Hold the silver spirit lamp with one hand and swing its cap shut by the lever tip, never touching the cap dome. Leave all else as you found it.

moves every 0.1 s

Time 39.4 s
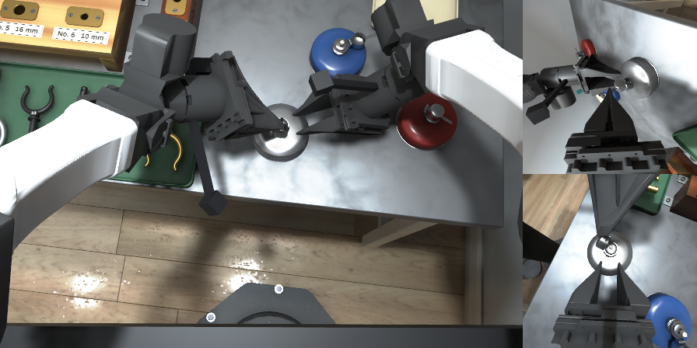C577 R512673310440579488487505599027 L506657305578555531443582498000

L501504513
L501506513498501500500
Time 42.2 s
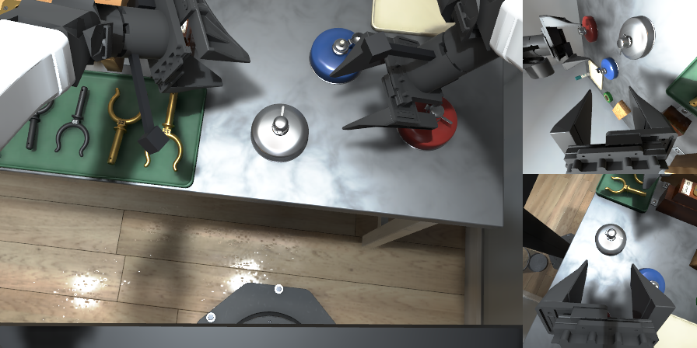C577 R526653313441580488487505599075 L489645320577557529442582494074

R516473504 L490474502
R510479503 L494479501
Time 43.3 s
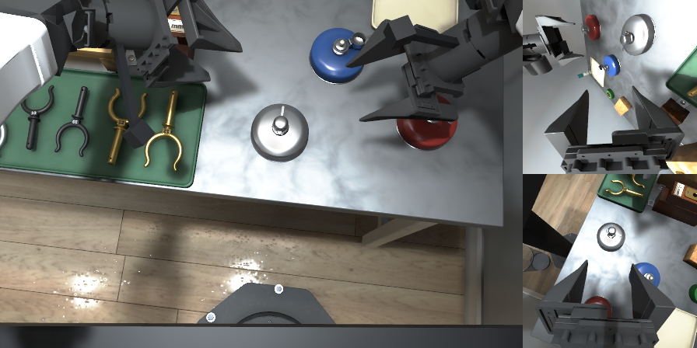C577 R530649313441579488488506599075 L487641320577557529442581494075

hold
hold
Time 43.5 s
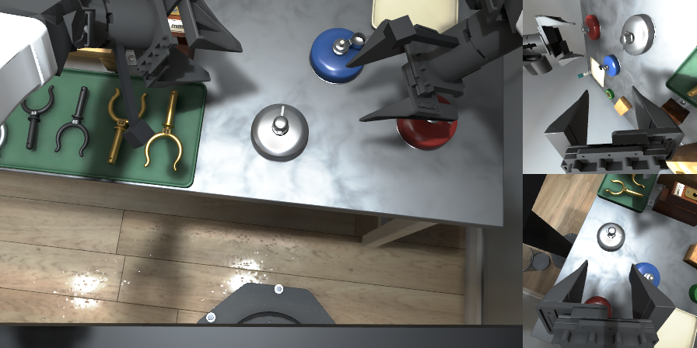C577 R530649313441579488488506599075 L487641320577557529442581494075

hold
hold
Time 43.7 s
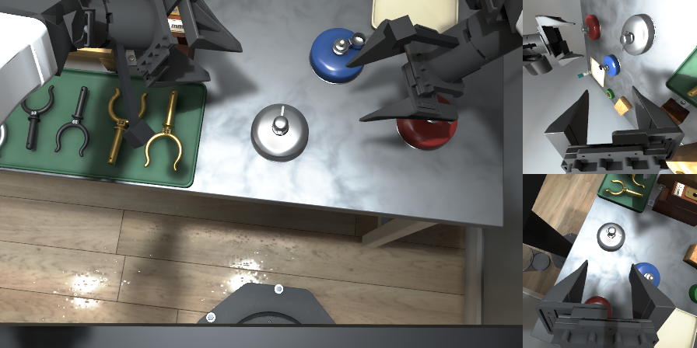C577 R530649313441579488488506599075 L487641320577557529442581494075

done
